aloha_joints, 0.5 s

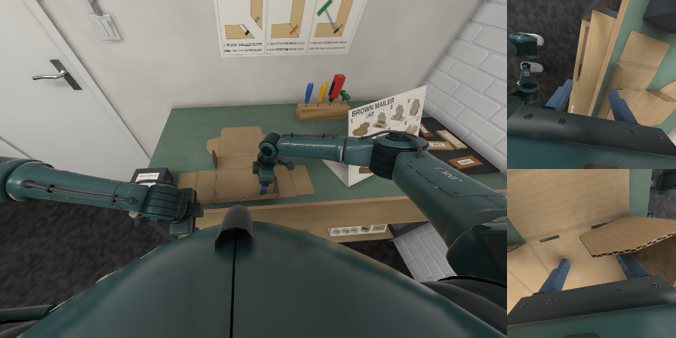R joints 67 21 -97 76 76 -66 -32, 482 -66 16, 0 12 -99, -100 1 0, 85. L joints 83 45 -119 134 45 -72 11, 326 155 90, 27 -1 -96, 96 0 27, 66. Torso joints 464. Base. Head -4 51. Camera 102 -6 585, 62 -5 -78, -8 -100 0
[1.451, 0.782, -2.080, 2.334, 0.786, -1.252, 0.191, 0.60, 1.177, 0.372, -1.685, 1.330, 1.327, -1.145, -0.554, 0.77, 0.464, 0.000, 0.000, 0.000, -0.078, 0.899]

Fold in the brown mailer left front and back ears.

[1.380, 0.768, -2.107, 2.270, 0.706, -1.219, 0.195, 0.60, 1.157, 0.363, -1.692, 1.308, 1.316, -1.120, -0.561, 0.77, 0.463, 0.000, 0.000, 0.000, -0.078, 0.898]
